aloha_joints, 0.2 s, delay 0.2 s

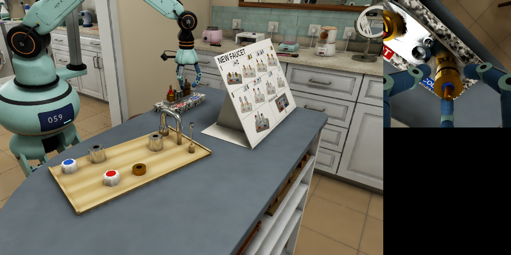R joints -43 39 81 -7 55 -58, 413 393 921, -1 -1 -100, -25 97 -1, 47, tips 0 -31 147, 27 16 147, -27 16 146. Torso joints 266. Camera 1140 -494 1292, -55 70 -45, 79 62 0
[-0.744, 0.687, 1.407, -0.124, 0.962, -1.010, 0.33, 0.000, -0.031, 0.147, 0.027, 0.016, 0.147, -0.027, 0.016, 0.146, 0.266]

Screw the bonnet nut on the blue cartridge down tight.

[-0.744, 0.688, 1.405, -0.124, 0.966, -1.877, 0.33, 0.000, -0.031, 0.147, 0.027, 0.016, 0.146, -0.027, 0.016, 0.146, 0.266]
